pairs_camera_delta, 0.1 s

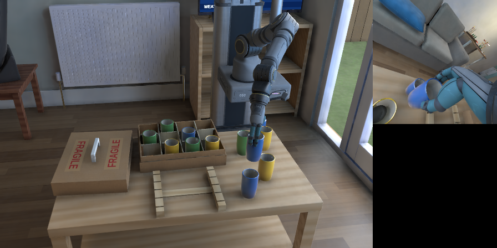R 232 49 1151, 0 87 49, -38 46 -80, 47, tips 13 9 105, 18 68 105, 3 69 105. Base. Camera 1256, 0 -87 -49

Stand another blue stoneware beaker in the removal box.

position x=-66 y=-10 z=+19 rotation rx=+0.0 ry=+2.2 rz=+1.3 grip=-15 thumb thumb_x=+1 thumb_y=+17 thumb_z=-2 index index_x=+0 index_y=-12 index_z=-1 middle middle_x=+0 middle_y=-6 middle_z=-1 | base forward=+0 left=+0 turn_left=+0.0
